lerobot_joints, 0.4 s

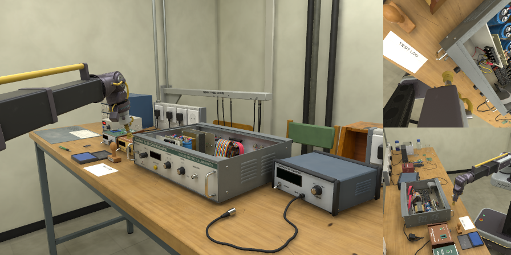R joints -79 97 124 182 -8 -84 -31, 231 802 119, 18 18 -97, 92 31 23, 40. Torso joints 614. Camera 550 -144 337, -11 98 -19, 99 11 -3
{"j1.pos": -79.1, "j2.pos": 96.6, "j3.pos": 124.3, "j4.pos": 181.8, "j5.pos": -8.2, "j6.pos": -84.4, "j7.pos": -30.5, "grip.pos": 100, "t1.pos": 614.4}

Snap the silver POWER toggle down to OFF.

{"j1.pos": -79.1, "j2.pos": 92.5, "j3.pos": 126.7, "j4.pos": 183.2, "j5.pos": -8.3, "j6.pos": -80.1, "j7.pos": -30.4, "grip.pos": 100, "t1.pos": 614.4}
